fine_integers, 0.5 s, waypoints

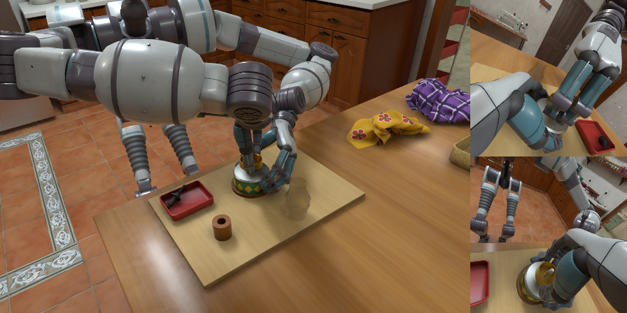R 660 142 917, 0 0 -100, -86 52 0, 53, tips 18 21 153, 35 93 155, 9 94 155. L 658 149 866, 16 -87 -47, -98 -18 -1, 84, tips 22 -7 154, 30 -111 155, 6 -111 154. Base. Camera 1278 -120 1388, -77 28 -57, 38 92 -7
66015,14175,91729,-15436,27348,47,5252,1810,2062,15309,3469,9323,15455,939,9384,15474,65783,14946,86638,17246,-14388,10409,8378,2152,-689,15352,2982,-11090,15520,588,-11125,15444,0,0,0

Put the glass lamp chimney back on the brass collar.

68129,14849,97102,-21105,23233,117,5630,2099,1895,15313,3347,9653,15455,942,9641,15477,65773,14950,86606,17396,-14455,10408,6905,2152,-2463,15300,2880,-9997,15534,553,-10392,15419,3,-47,-2
